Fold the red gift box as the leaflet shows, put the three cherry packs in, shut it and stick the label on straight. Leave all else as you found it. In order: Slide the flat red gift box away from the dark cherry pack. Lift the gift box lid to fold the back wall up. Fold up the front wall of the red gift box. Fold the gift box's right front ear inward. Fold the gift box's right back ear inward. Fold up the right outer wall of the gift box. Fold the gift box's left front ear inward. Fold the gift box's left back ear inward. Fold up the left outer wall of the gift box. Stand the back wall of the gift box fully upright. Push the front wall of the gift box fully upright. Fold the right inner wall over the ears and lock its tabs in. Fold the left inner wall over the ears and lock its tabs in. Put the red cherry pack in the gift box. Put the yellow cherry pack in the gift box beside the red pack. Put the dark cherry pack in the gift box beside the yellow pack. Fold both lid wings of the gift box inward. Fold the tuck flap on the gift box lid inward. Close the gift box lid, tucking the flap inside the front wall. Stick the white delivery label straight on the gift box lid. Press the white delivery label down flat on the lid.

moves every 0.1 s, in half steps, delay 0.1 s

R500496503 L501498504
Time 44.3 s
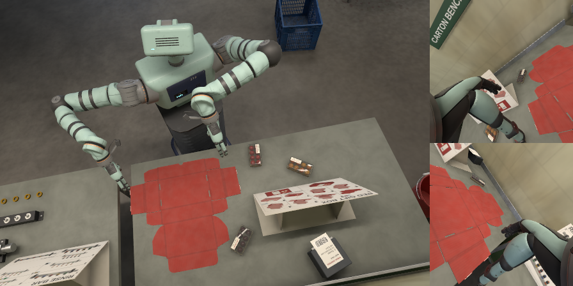C564 R379774339500600500548500412081t513490603i518589604m503590605e315732411 L483738359500600500452500588081t513510603i518411604m503410605e534685422

Lt506497501i500497499m500499500
Lt531478501i501492497m500492499
L501496502t549452489i503479488m500478494
Lt543430472i504473481m500472489
Lt510424460i504477481m500475486
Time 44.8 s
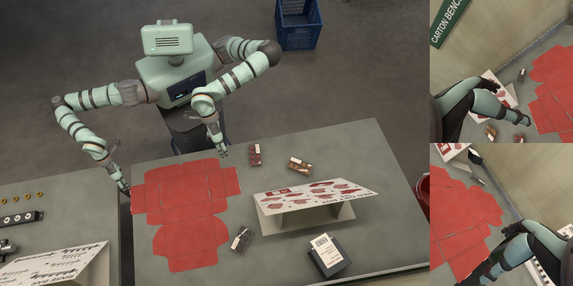C564 R378774339500600500548500412081t513490603i518589604m503590605e315732411 L483738359500600500452500588066t561470595i520392594m503390600e534685422

Lt489445468i502486486m500482486
Li501495494
Lt488488493m500494494
Lt492495498i500498497
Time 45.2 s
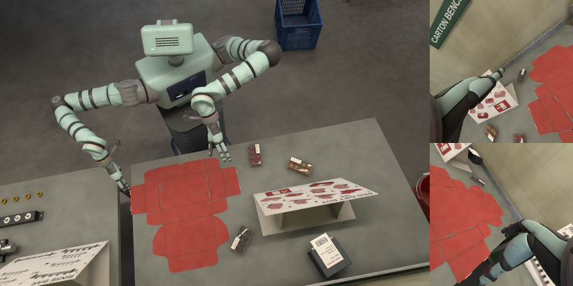C564 R378774339500600500548500412081t513490603i518589604m503590605e315732411 L483738359500600500452500588027t553417564i522382584m503373587e534685422

Rt506503501i500503499m500501500
Rt531522501i501508497m500508499
Rt549548489i503521488m500519496
Rt543570472i504527481m500530487
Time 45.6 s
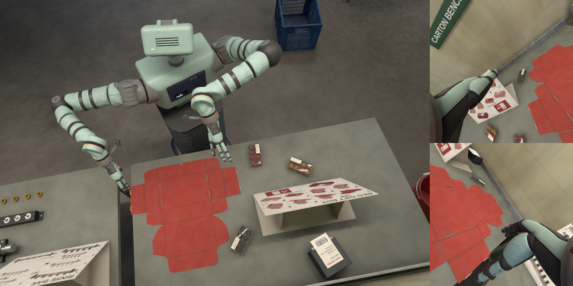C564 R378774339500600500548500412081t531500605i518594602m503594605e315732411 L483738359500600500452500588024t547413563i522382584m503372586e534685422

Rt510576460i504523481m500529483
Rt487556468i502514486m500516489
Ri501505494m500508492
Rt490510493m500505495
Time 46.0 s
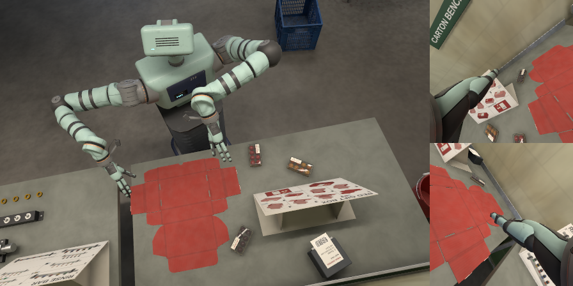C564 R378774339500600500548500412029t557580566i522618584m503625590e315732411 L483738359500600500452500588024t547413563i522382584m503372586e534685422

Rt493504498i500502497
B498499495
B492496482
B483493465
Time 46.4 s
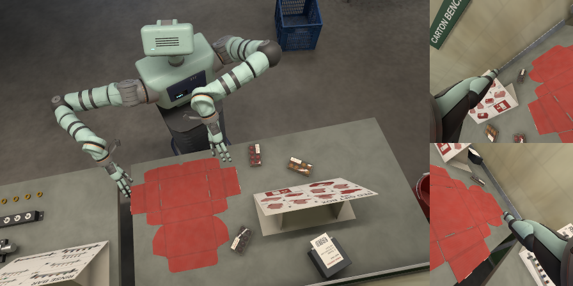C564 R375774340500600501546501411024t547587563i522618584m503629585e312732415 L481739358500600500454499589024t547413563i522382584m503372586e532685421

B476491450
B472490441
B470489436
B470489438
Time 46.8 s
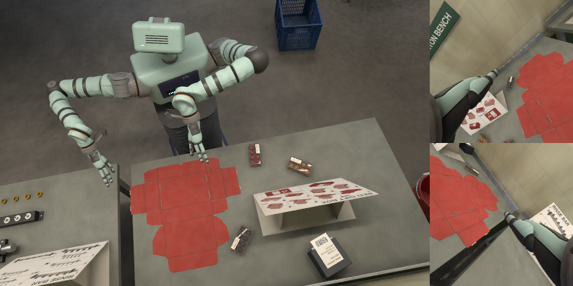C564 R349774359500600500533500405024t546587563i522618584m503629585e297733446 L456738361500600500468500595024t547413563i522382584m503372586e515685414

R509496498 B474490444
B480492457
B487495472
hold
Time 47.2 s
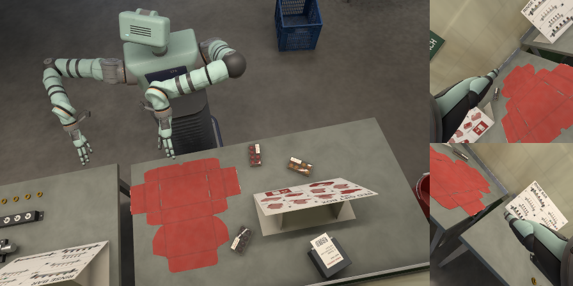C564 R327773381500600500518500402024t546587563i522618584m503629585e289732470 L433738367500600500483500598024t547413563i522382584m503372586e501685410

hold
hold
hold
hold
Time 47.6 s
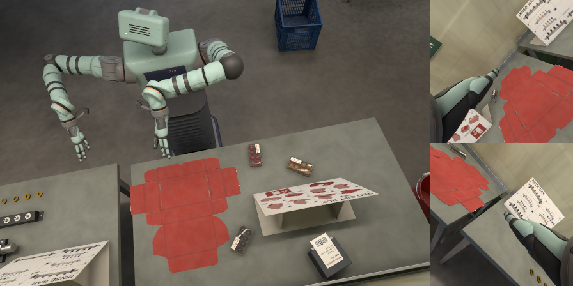C564 R327774381500600501517501401025t546587563i522619584m503629585e289732471 L433739366500600500483500599024t547413563i522382584m503372586e501685410

hold
hold
hold
hold
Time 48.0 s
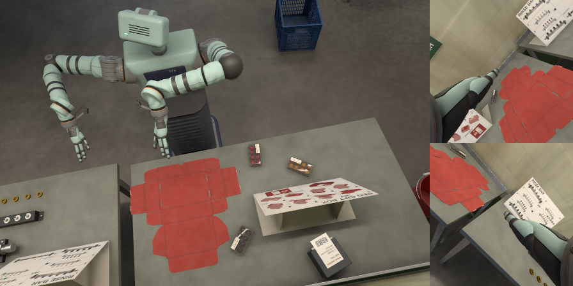C564 R326774382500600500517500401025t546587563i522619584m503629585e289732471 L432738367500600500483500599024t547413563i522382584m503372586e500685410

hold
hold
R503498503
R508502501500500497500e500510490
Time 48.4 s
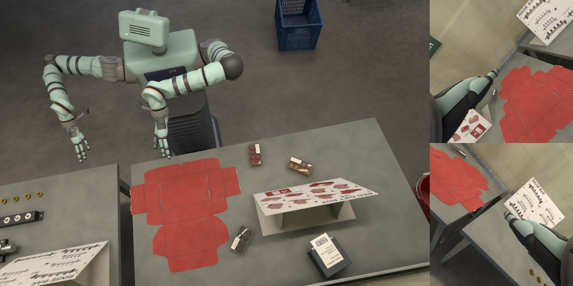C564 R326774382500600500517500401025t546587563i522619584m503629585e289732471 L432738367500600500483500599024t547413563i522382584m503372586e500685410

R517508496501500494500e497522487
R525514492501500492500e498530481
R534518491504498489500e497538471
R544522487505498488500i500501499e498544463 Le497500500
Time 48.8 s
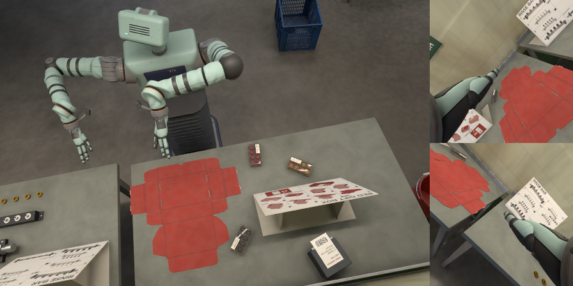C564 R331777380506600502517501402025t546587563i522619584m503629585e289739467 L432738367500600500483500599024t547413563i522382584m503372586e500685410

R554524484504496486500e500544456
R564524481504494486500e504554445
R576520479504492486500i500501499e508552434
R583518478505490488500i500501499e512546426
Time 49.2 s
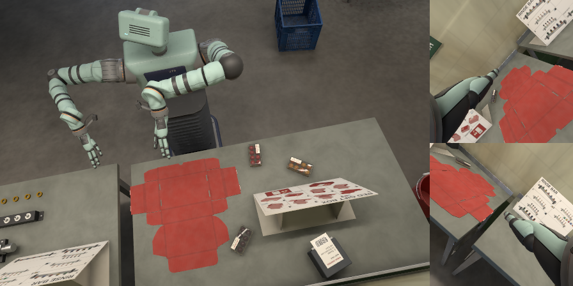C564 R345783376516598507522503402025t546587563i522620583m503629585e290749454 L432738367500600500483500599024t547413563i522382584m503372586e500685410

R587516480505488491500e516542419
R593510481503484495500i500501499e521536413
R595506484503484497500e526526406
R592500486503484500500e529514406
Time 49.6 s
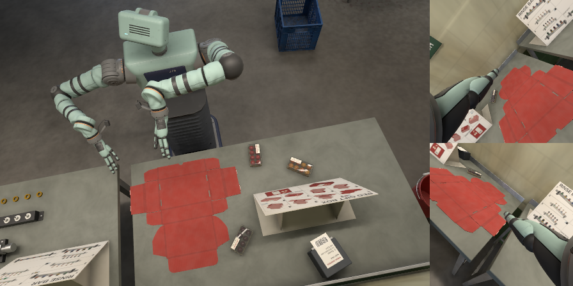C564 R363787371519597512531506405026t546587563i522621582m503629585e294756435 L432738367500600500483500599024t547413563i522382584m503372586e500685410

R586496491501482504500e533504408
R580492494498484507500e535494414
R570492494498486510500e535486420
R559490496496486511500e534478428
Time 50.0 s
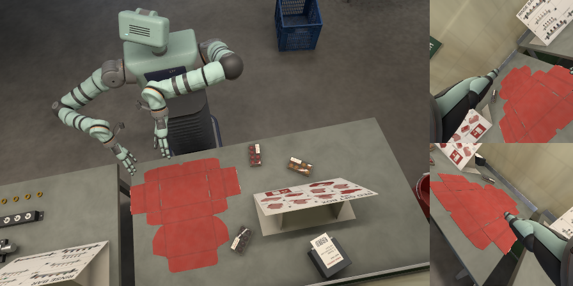C564 R381786369512598514542508410026t546587563i522621581m503629585e301754415 L432738367500600500483500599024t547413563i522382584m503372586e500685410

R550488498495488512500e529474437
R540488498493492514500e530470445
R530490499493494511500e527472457
R522490498495494509500e520476468
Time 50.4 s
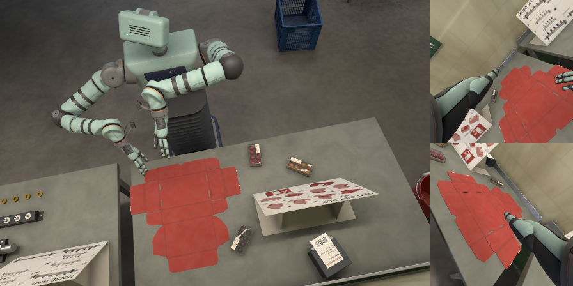C564 R390785368501599511548509413026t546587563i522621581m503629585e308748403 L432738367500600500483500599024t547413563i522382584m503372586e500685410

R516490500495496507500e517480476
R510492500497498505500e510484484
R506496501
hold
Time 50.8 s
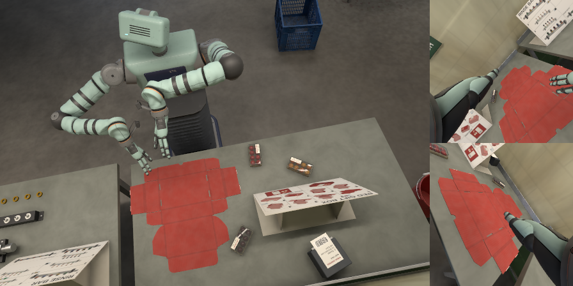C564 R392784367496600508550509414026t546587563i522621581m503629585e310744400 L432738367500600500483500599024t547413563i522382584m503372586e500685410

hold
hold
hold
R501496502498500501500
R503494503
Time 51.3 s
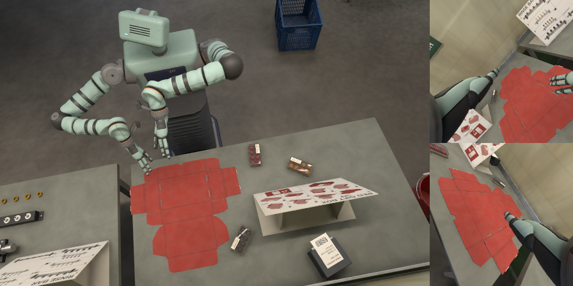C564 R393784367496600508550509414026t546587563i522621581m503629585e310744400 L432738367500600500483500599024t547413563i522382584m503372586e500685410

R502494506
hold
R503496503
hold
L503498503
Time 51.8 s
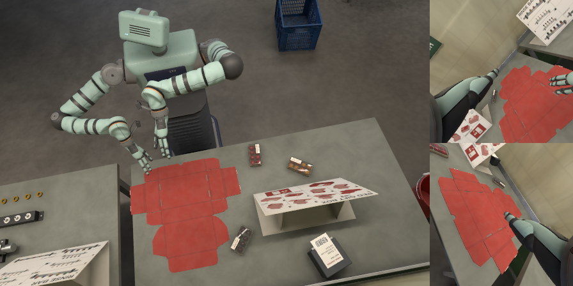C564 R393784367495600508550509414026t546587563i522621581m503629585e310744399 L432738367500600500483500599024t547413563i522382584m503372586e500685410

R504512486500490500500 L514518499500508500500
R508532465500476500500 L529546492502518499500
R511552444500464500500 L543574483503528500500
R514566429500456500500 L555592478503536500500
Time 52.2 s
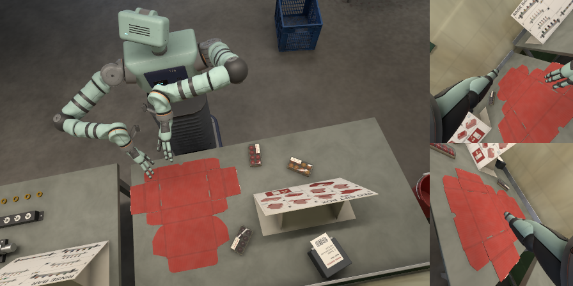C564 R394791360494600507563509423026t546587563i522621581m503629585e312750399 L437748365501600501496499600024t547413563i522382584m503372586e508694407

R515572423499454498500 L561600476503540500500
R513572425497452500500 L560600479503540500500
R511564431497456500500 L559600480504540499500
R508552444497464500500 L559600480503540497500
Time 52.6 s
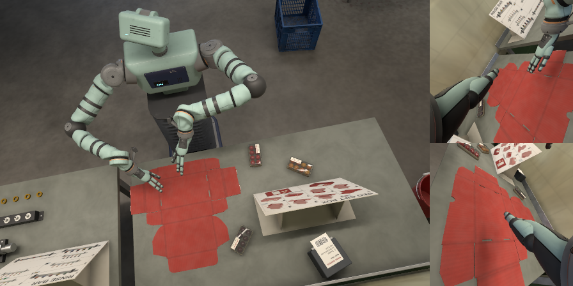C564 R397808341493600505587509452026t546587563i522621581m503629585e321761395 L452774359502600504530495595024t547413563i522382584m503372586e525716408

R507538461497474500500 L559602480502538499500
R507526474497482500500 L558602479503538500500
R504512486498490501500 L559600477503540500500
R502502496500496500500 L559598477502540499500
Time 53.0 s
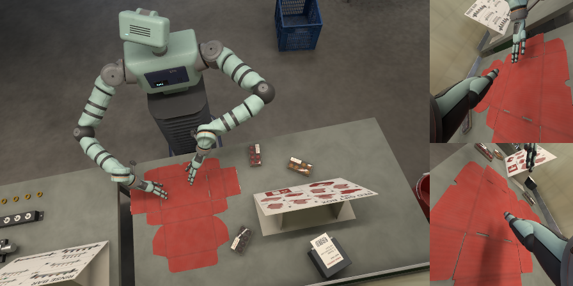C564 R398814336492600504592509463026t546587563i522621581m503629585e327764393 L465797353504600506557493582024t547413563i522382584m503372586e533733413

L552588481502536499500
L541574484502530499500
L530554489500522497500
L521536493499516498500
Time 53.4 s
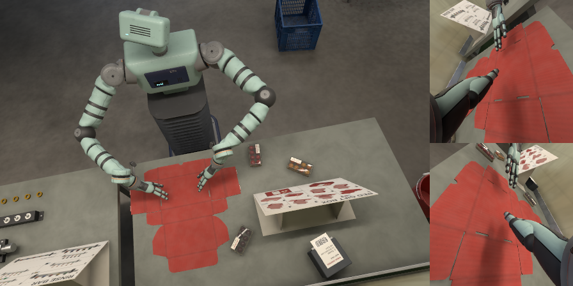C564 R398814336492600504593509463026t546587563i522621581m503629585e327765393 L473812350506600506572491569024t547413563i522382584m503372586e534743415

L512518498500510500500
hold
L501498502
hold
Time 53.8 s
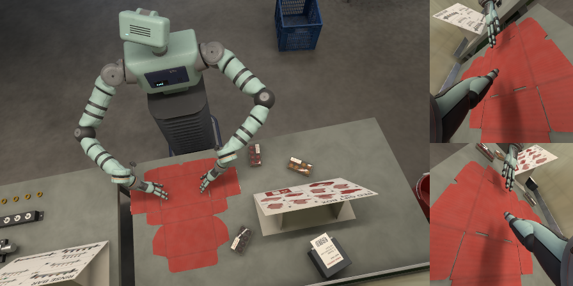C564 R398814336492600504593509463026t546587563i522621581m503629585e327764393 L474814349506600506574491567024t547413563i522382584m503372586e534745415

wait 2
L498496504
R498496501 L498494504
hold
L500494503
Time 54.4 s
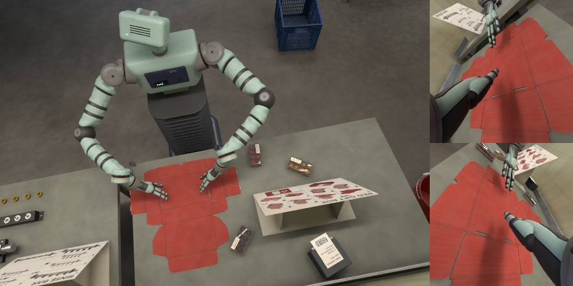C564 R398814336492600504593508463026t546587563i522621581m503629585e327764393 L474814349506600506574491567024t547413563i522382584m503372586e534745415

hold
hold
R500514503 L500514503
R498530504 L498532504
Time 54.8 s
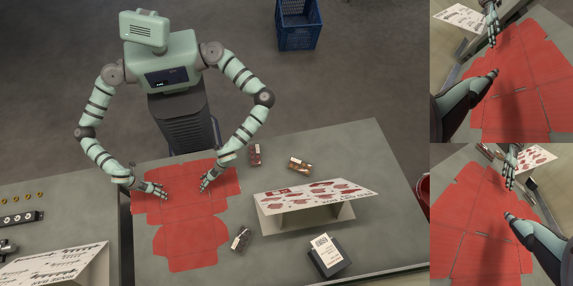C564 R398816336492600504593508463026t546587563i522621581m503629585e328765393 L474816350506600506574491567024t547413563i522382584m503372586e533746415

R498536504 L498538504
R498536504 L498534504
R500528503 L498526504
R500516503 L500516503
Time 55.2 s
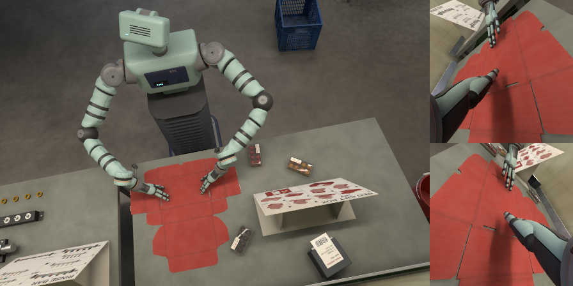C564 R397823336493600503593508463026t546587563i522621581m503631584e329769394 L474822350506600506574492567025t547413563i522382584m503370584e532750415

R500510503m500498502 L500512503m500500501
Rm501497504 Li501498497m501501502
Ri500498502m502496505
Lm501503504
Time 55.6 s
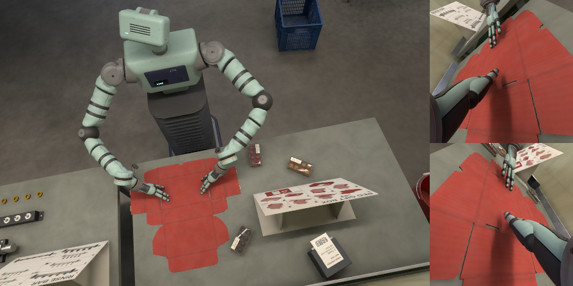C564 R397823336494600502593506463027t546587563i522621581m503632582e329770395 L474823350504600504574494567026t547413563i522380583m503368582e532751416

R503504503i500499501m501497504 L500504503i501499497
R501504517i500500499m501496505 L500504516i501499497m501504505
R502504534 L499504534i501499497
R503504554m504495506 L502504556i501499497
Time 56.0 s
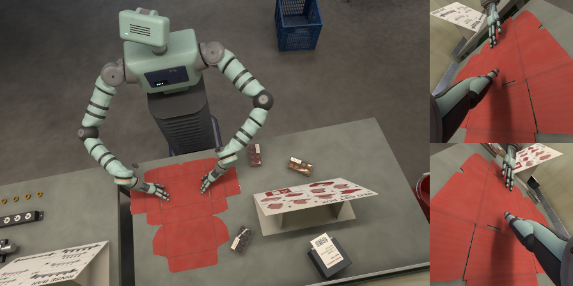C564 R398824340494600502592506462027t546587563i522621580m500633581e327770396 L474823354504600504574494567027t547413563i522379581m502368581e534751417

R502502571i501499501m505494507 L503502573i502499497
R501502577i501500500m505493508 L502502578i502500497m504506507
R501502574m506492509 L503502576m504507508
R502502571i501500500m506491509 L502504571i501500497m504507509
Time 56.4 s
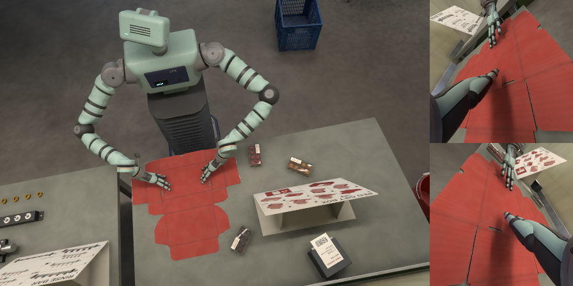C564 R398823356494600502592506462027t546587563i523621580m502632582e320770402 L474823369505600504574494567027t547413563i524380579m503368581e541750425

R502504571i500499501m506491509 L503504570i499501500m503508510
R502504571i500500501e483510524 L503502573i499501503m503510511
R500504570m505489511 L503502570i499501503m503511512
R500504557m505488512 L501504558m503511511
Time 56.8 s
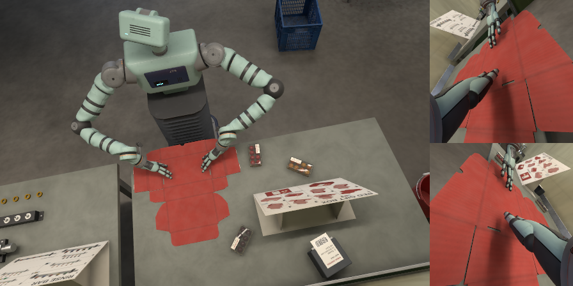C564 R399823370494600502592506462027t546587563i523621581m504631582e315772409 L475823383505600504574494567026t547413563i523380581m503369583e547750433

R500504541 L501504543m503511511
R499504524m504488513 L502504524
Rm504488512 Li500499500m503511511
R498502501 L503502500
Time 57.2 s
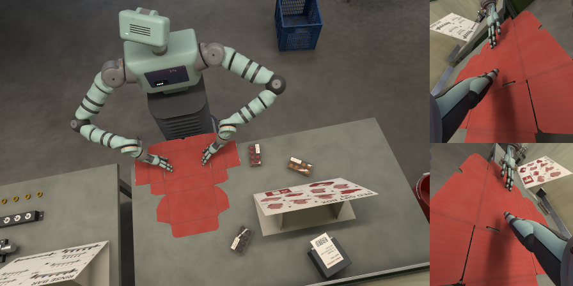C564 R399823373495600502592506462026t546587563i523621581m505630584e313772411 L475823387504600504574494567026t547413563i523380581m504370583e548750436

R497498497m503490511 L502498496
R497500497m502490511 Lm502511511
Lm500511510
Rm500491509
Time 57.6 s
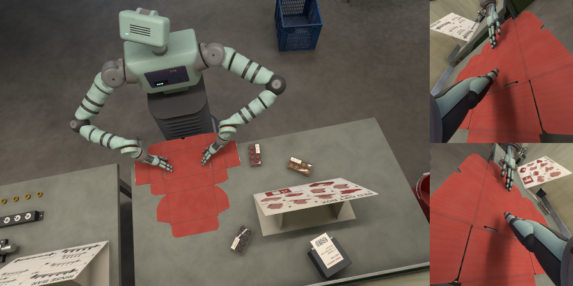C564 R399822373495600503593506463025t546587563i523621581m507629586e313772410 L475822386504600504574494567025t547413563i523379581m506372586e548749436

Lm499510510
R500498503m499491509 L504498502m499509509
R500476510501500504500m498491508 L506470501
R502456524499502498500m498491508 L511444494502498499500
R508472560494504487500m498498501 L535442466500496510500m499499499
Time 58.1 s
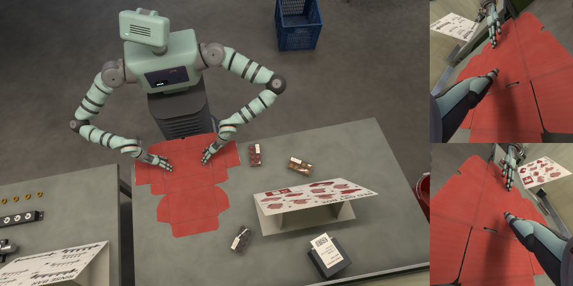C564 R399819374494600502592506463022t546587563i523621581m505621593e312769410 L475818386505600505574493567021t547413563i523379581m505379594e549745436

R516504598489508478500m499506494 L562456436499494521500m499493494
R519520614487510472500m499508493e479564616 L576474419497492528500m499492492
R520524613486508470500m500506494e486564638 L583490411494490531500m499494494
R520524600488508473500m500503496 L584500410493490529500
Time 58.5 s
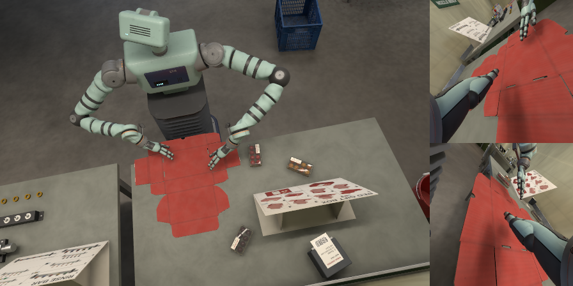C564 R403820394512599494589486457024t546587563i523621581m504627588e307781434 L489810371488599504571506570024t547413563i523379581m504373588e551740439

R516524583491506479500 L583508411494492528500
R507530546494502487500m500501499 L571528413492494525500
R502536512496498493500 L554548417490498519500
R499540496497496497500 L531566431488502510500e432600455
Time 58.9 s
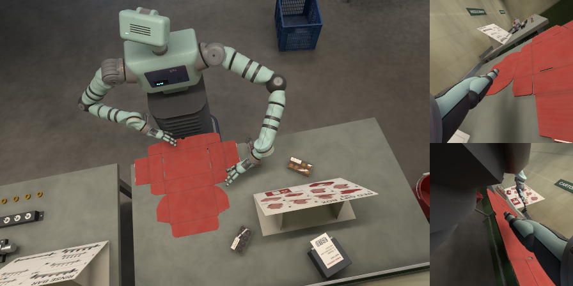C564 R406826408525596487585472456025t546587563i523621581m504629585e307785450 L505814351468595498564523573026t547413563i523379581m503371586e544758433

R498540494497496497500 L512570451490504503500e429586460
R497530497 L502546480494502499500e454546476
R499520498500498500500 L492516496496502498500e482516491
R500510500 L468504495493504498500e485510491
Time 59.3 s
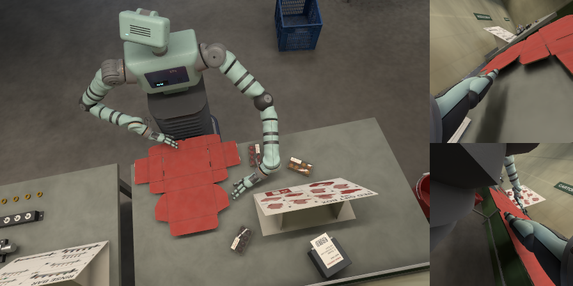C564 R406834407528595486585469458027t546587563i523621581m505631583e308786450 L508826342464593493564530570026t547413563i523379581m503371586e534769428

Rm499497504 L440506484489508499500e476514486
L416508476485512497500
Rm499496505 L403512473482514497500
L412508474483512498500
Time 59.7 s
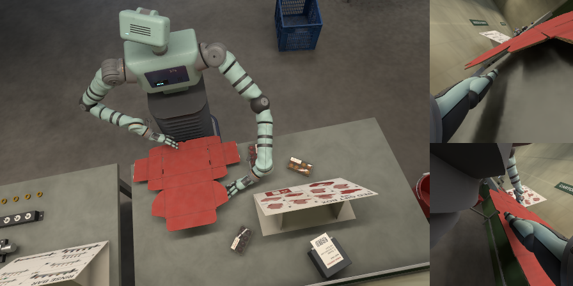C564 R406835407528595486585469459027t546587563i523621581m504631583e308786450 L494828337465593487570535563026t547413563i523379581m503371586e527773424

L427506480486510499500
Rm499496505 L449502488489508499500
R500496503 L467500491492504499500
R501488504501502502500m499495505 L483498496
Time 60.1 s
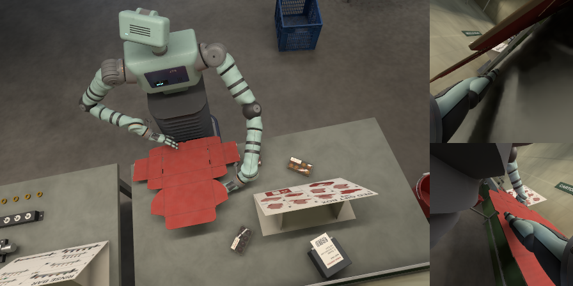C564 R406835407528595486586469459026t546587563i523621581m504630584e308786450 L479829332465591480574540554026t547413563i523379581m503371586e520776420

R501478507503504503500m499495505
R499474508503504503500
R502470509501506502500
R517456502503514503500m500502498
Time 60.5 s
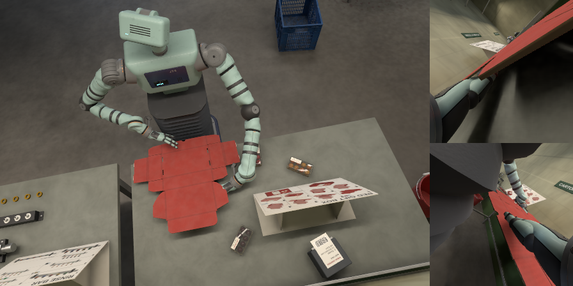C564 R406830408526596487585470456024t546587563i523621581m503625589e308786452 L478830332465591479574541553026t547413563i523379581m503371586e520776420

R535444492505522503500
R564458471506530498500m501503497
R593482452505534491500
R604496443506534485500
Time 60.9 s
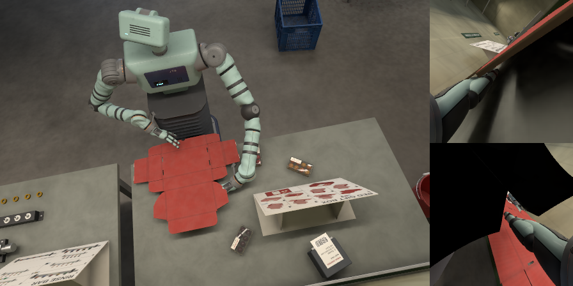C564 R417822403525596486575472440025t546587563i523621581m504628586e327801455 L478829332465591479574541553026t547413563i523379581m503371586e520776420

R604500443506532485500
R593502449504530486500
R578506459503526487500e586518476
R545526476501514492500e526504463
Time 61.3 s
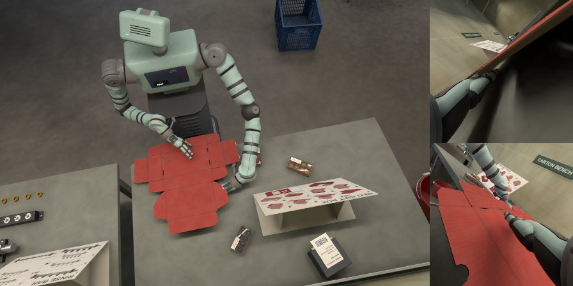C564 R440823390532594484553468422025t546587563i523621581m504629586e353810453 L478830332465591479574541553026t547413563i523379581m503371586e520776420

R514546491e493498479 L497496503500502500500
R499548498e488498495
R497538503500500500500m499499501e493498501
R498524504e497498500
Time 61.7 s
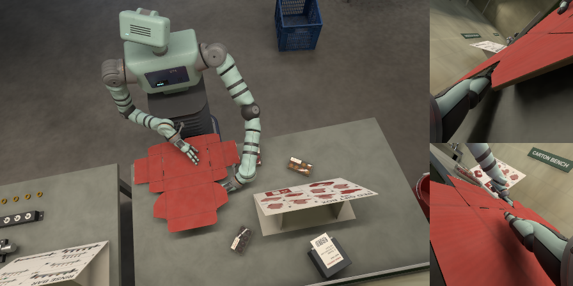C564 R442831389533593482551466421029t546587563i523623579m505634579e352810451 L478830332464591480575541553026t547413563i523379581m503371586e520777420

Ri499498502m498496505e499500496
L500496500
Ri499496504m498493509
Rm498492510 L498492501
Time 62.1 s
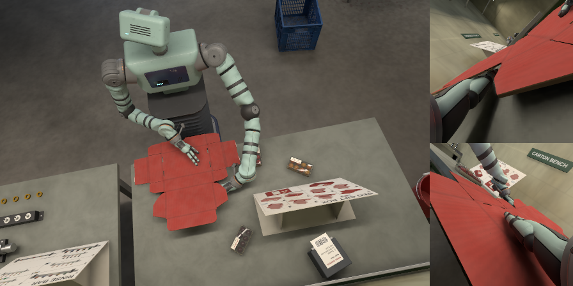C564 R443832389534592482551466421030t546587563i523624577m505635577e352810451 L478830332464591480574541553026t547413563i523379581m503371586e519777420

Rm498491511 L497480503498508501500
Rm498490512 L494468502494516502500
Ri499496505m498490513 L493460504491520505500
Ri499495506m497489514 L491458508492524506500
